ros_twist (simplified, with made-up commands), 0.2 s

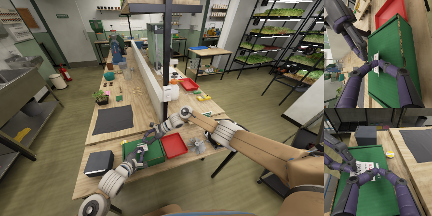R 481 -31 1001, 13 78 -62, 99 -17 0, 0, tips 0 -7 145, 0 6 146. L 415 -8 995, 67 -49 -56, -64 -1 -77, 0, tips 0 7 145, 0 -5 146. Base. Camera 97 -25 1571, 73 -22 -65, -29 -96 0

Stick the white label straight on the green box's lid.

right_twist: {linear: {x: -0.004, y: 0.041, z: -0.040}, angular: {x: 0.00, y: 0.00, z: 0.00}}
right_gripper: {position: 0.000}
right_thumb: {thumb_x: 0.000, thumb_y: 0.000, thumb_z: 0.000}
right_index: {index_x: 0.000, index_y: 0.000, index_z: 0.000}
left_twist: {linear: {x: 0.000, y: 0.001, z: -0.015}, angular: {x: -0.01, y: 0.15, z: 0.01}}
left_gripper: {position: 0.000}
left_thumb: {thumb_x: 0.000, thumb_y: 0.000, thumb_z: 0.000}
left_index: {index_x: 0.000, index_y: 0.000, index_z: 0.000}
cmd_vel: {linear: {x: 0.000, y: 0.000}, angular: {z: 0.00}}
